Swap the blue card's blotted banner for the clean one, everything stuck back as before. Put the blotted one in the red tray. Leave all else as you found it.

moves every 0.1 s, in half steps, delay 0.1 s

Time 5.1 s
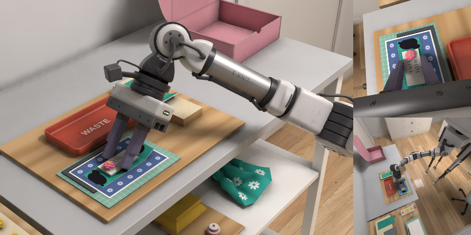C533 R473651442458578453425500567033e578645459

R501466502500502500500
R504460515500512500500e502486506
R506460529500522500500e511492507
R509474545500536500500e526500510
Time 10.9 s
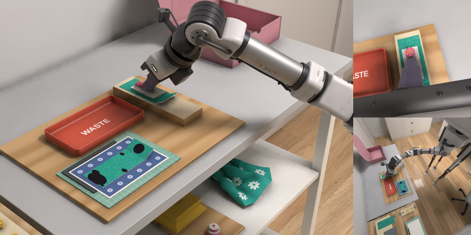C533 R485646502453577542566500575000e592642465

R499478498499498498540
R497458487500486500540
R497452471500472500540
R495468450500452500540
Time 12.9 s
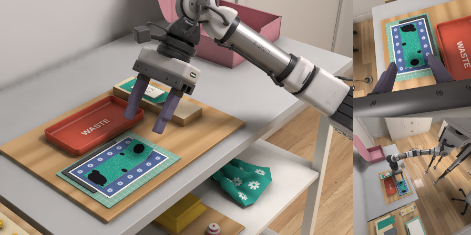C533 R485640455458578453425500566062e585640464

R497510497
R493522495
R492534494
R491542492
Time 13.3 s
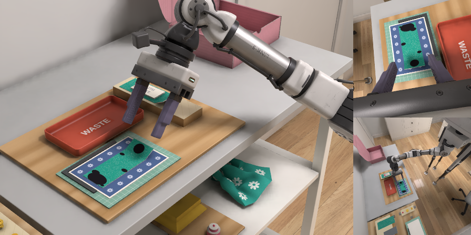C533 R484642455458578453425500567062e585641463

R494540492
R496530495
R499520498
R499514498
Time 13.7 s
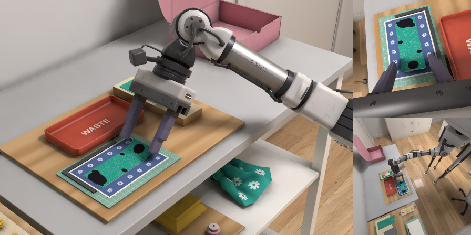C533 R483650453458578453425500567062e585645462

R500508500
hold
hold
R498500501500500500484
hold
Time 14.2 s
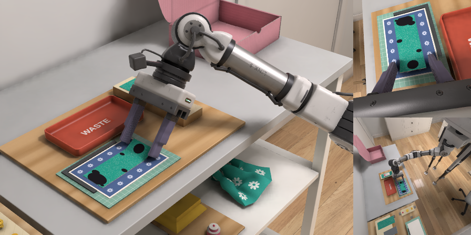C533 R483651453458578453425500567062e586646462

R500498500
hold
hold
hold
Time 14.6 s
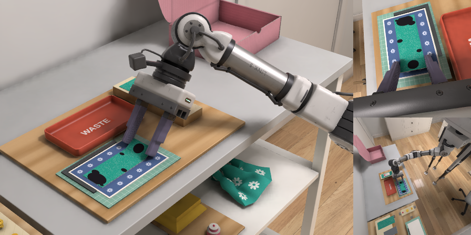C533 R482651453458578453425500567049e586646462

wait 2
R500492500
R500482500
R500468500
R498458504
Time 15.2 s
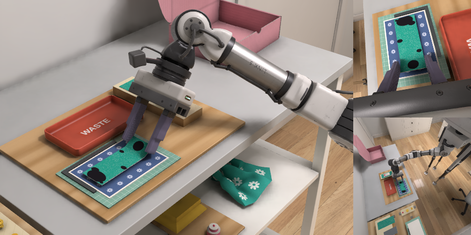C533 R482650453458578453425500567049e585645462

R490456519
R478460539
R465476565
R457490583
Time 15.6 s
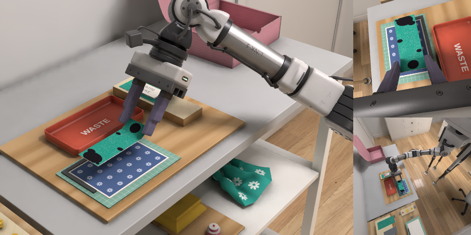C533 R480641457458578453425500567049e582638463

R451500592
R450502593
R460520577
R472540551
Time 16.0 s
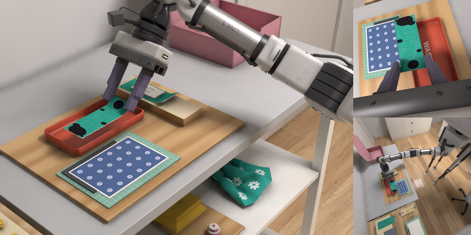C533 R471640475459578453425501566049e569624461

R485550528
R493544511
R500532503
R500522500500500500507
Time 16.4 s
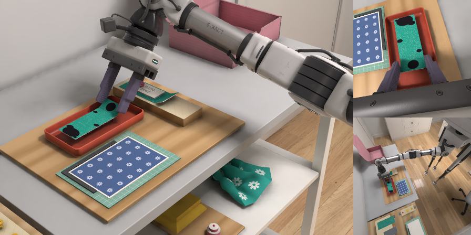C533 R467648482458578453425500566049e563622458

R500510500
R500504500
hold
hold
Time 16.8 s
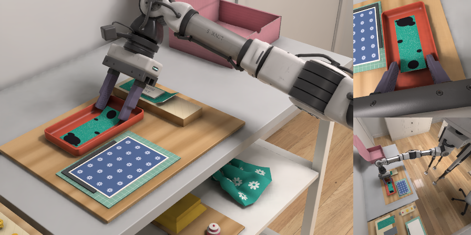C533 R467651482458578453425500566056e563623458

hold
R500488500
R500474500
R500452500500502500500
R503440500500506500506
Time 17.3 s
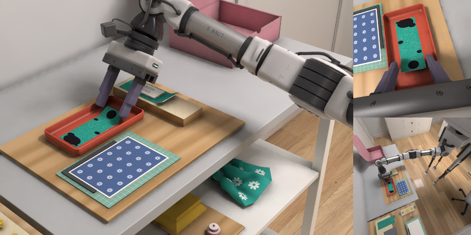C533 R467648482458578453425500566056e563622458

R512442505500524500500
R526454510500544500500e576540536
R537474513500562500500e599564538
R541488512500572500500e601564531
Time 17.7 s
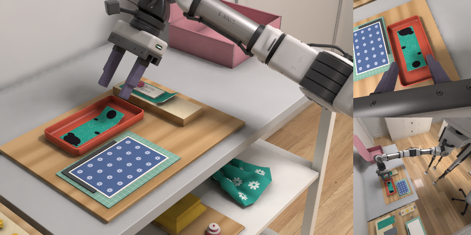C533 R470637483451578461437500578061e571622462

R546500514500576500500e593558522
R547500516500576500500
R547498516500574500500
R548498515498574501500
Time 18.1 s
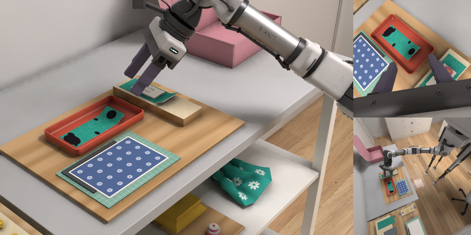C533 R479636487438578491485499599062e590634467

R551500515500574500500
R551500515499574498500e531514500
R546500514499566498500
R540500511500556500500
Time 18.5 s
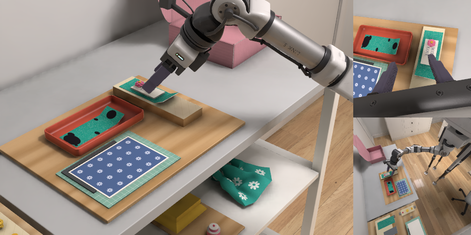C533 R490635490441577524537499593062e600638468

R532500510500542500500
R524500506500530500500
R511500504499516498500
hold
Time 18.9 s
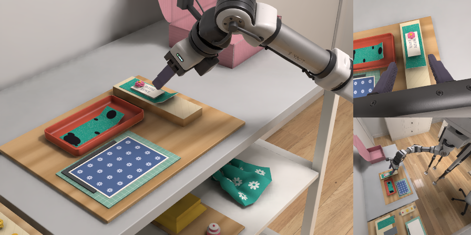C533 R496635492451577541564500577062e602638468

hold
R500500500500500500500
R500502500
R498510501
R494522502
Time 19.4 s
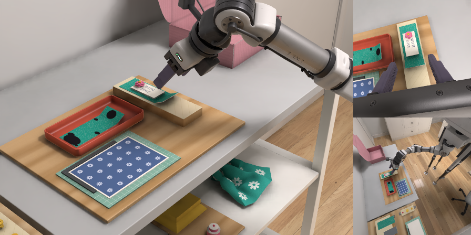C533 R497635492453578542566500575062e601638468

R489534506
R488542507
R492538506
R495532504
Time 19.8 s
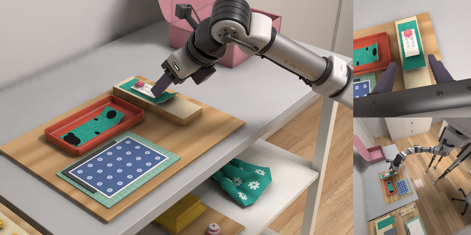C533 R495642493453578542566500575062e601641467

R498520501
R498514501
R500508500
R500504500
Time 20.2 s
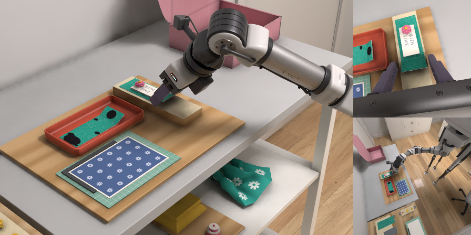C533 R495646493453578542566500575062e602643466

hold
R500500500500500500485
hold
hold
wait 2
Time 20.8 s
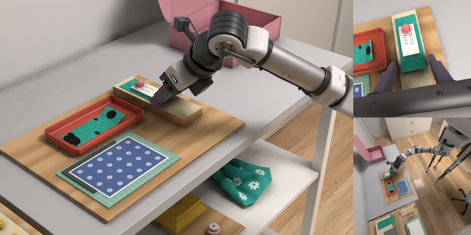C533 R495647493453578542566500575055e602644466

hold
hold
hold
R500492500
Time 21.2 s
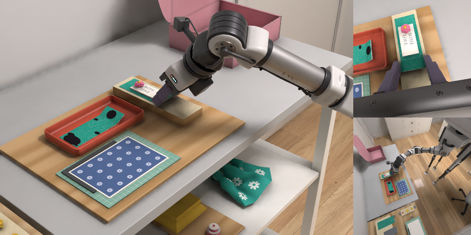C533 R495647493453578542566500575047e602644466

R500482500
R497470497500496500500
R495468491500488500500
R492474481500478500500
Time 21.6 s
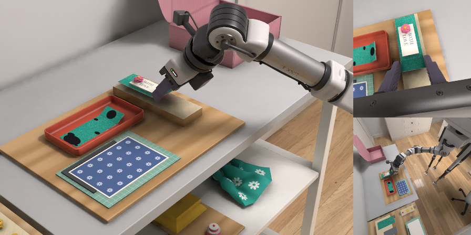C533 R494643493452578541565500576047e601642466

R489486471500468500500
R485498463500458500500
R483502457500452500500
R482504450498444501500
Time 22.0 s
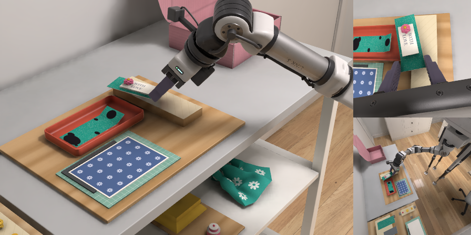C533 R492641487444578528544500590047e602641467

R480502444498438501500
R480504441498436501500
R480504438500434500500
R482504437500432500500e472506495
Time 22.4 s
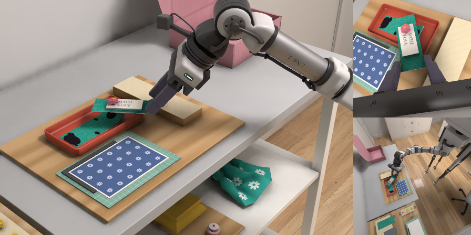C533 R488641475437578501502500600047e602642466

R485502437500432500500
R485504437500432500500
R487504441500434500500
R489502446498440501500
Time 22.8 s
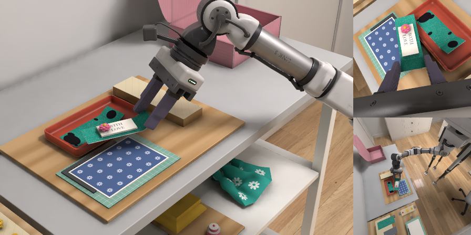C533 R484642462444578472455500589047e595642466

R491502455498448501500
R493502467500462500500
R495502478500474500500
R498500488500486500500
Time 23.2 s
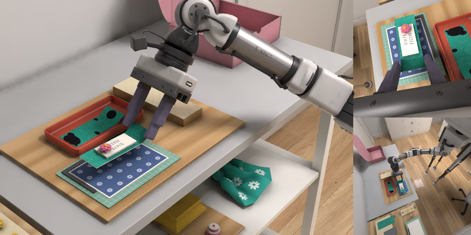C533 R482643453456578455428500570047e587639465

hold
hold
hold
R500516503
R501532504
